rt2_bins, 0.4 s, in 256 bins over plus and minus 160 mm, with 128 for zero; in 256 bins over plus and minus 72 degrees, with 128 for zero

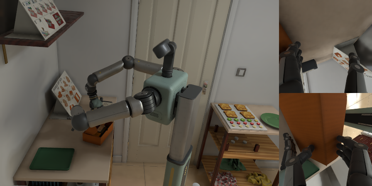R 483 91 1020, -37 4 -93, -92 -18 36, 61, tips 0 -40 145, 23 38 147, 0 38 147, -23 38 146. L 653 136 939, 50 -45 -74, 87 32 38, 126, tips 0 76 145, 23 -74 147, 0 -75 147, -23 -74 147. Base. Camera -411 1291 1972, 40 -80 -44, -87 -48 8

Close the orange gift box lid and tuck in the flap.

0 126 127 121 134 98 128 152 128 133 127 128 125 128 128 125 128 128 125 128 122 128 127 129 128 129 0 128 128 128 128 128 128 128 128 128 128 128 128 128 128 128
